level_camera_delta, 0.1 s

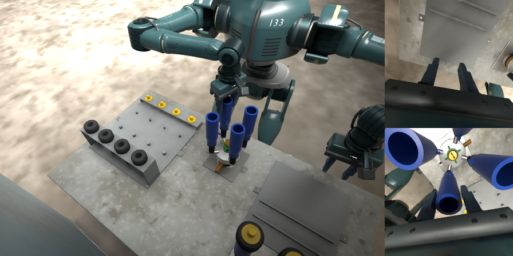R 89 557 553, 0 100 0, -81 0 -58, 49. L 376 587 309, -1 100 -1, -86 0 51, 40. Base. Camera 1537, -4 77 64, 100 5 0

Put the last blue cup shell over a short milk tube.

R500500500500500500504 B500500500
